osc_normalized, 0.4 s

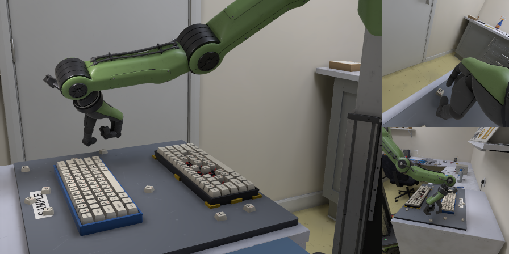R 376 -587 45, -3 -25 -97, -100 -2 4, 14, tips 17 27 106, 17 68 108, 6 43 74, -10 40 66. Base. Camera 994 187 364, -75 -60 -28, -62 78 1

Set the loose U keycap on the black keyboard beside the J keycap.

[-0.048, 0.030, -0.012, -0.001, 0.034, -0.205, 0.71, 0.000, 0.000, 0.000, 0.000, 0.000, 0.000, 0.000, 0.000, 0.000, 0.000, 0.000, 0.000, 0.000, 0.000, 0.000]
